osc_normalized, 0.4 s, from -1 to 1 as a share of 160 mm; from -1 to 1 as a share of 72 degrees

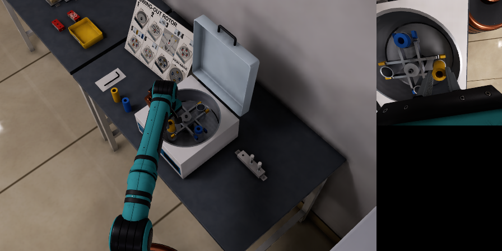R 216 615 187, 0 0 -100, -76 -64 0, 30. Base. Camera 286 -316 1709, 0 51 -86, 99 -9 -5

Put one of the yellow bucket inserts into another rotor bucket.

[0.002, 0.006, -0.135, 0.000, 0.000, 0.000, 0.64, 0.000, 0.000, 0.000]
